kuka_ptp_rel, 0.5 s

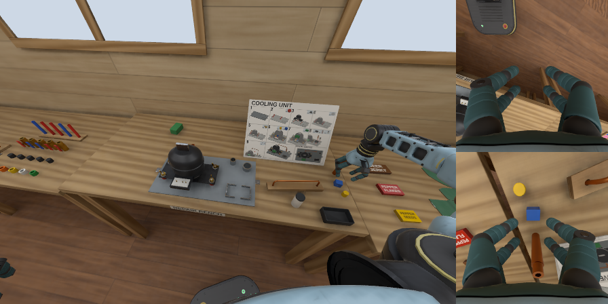R joints 66 87 -87 67 97 -71 -72, 367 -638 73, -1 0 -100, 63 78 0, 42, tips 18 -29 131, 19 29 131, -19 29 131, -19 -29 131. L joints 71 118 -62 136 104 -92 -69, 268 407 251, 0 0 -100, 0 100 0, 40, tips 18 28 131, 19 -28 131, -19 -28 131, -19 28 131. Torso joints 772. Base. Camera 129 -23 623, 67 -20 -72, -28 -96 0

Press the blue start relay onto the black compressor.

R: PTP_REL {A1 -4.43, A2 -4.19, A3 -1.63, A4 -5.15, A5 3.01, A6 5.39, A7 -1.52}
R: GRIP(42.5)
L: PTP_REL {A1 0.02, A2 0.07, A3 -0.03, A4 0.02, A5 0.01, A6 0.03, A7 -0.06}
L: GRIP(40.3)
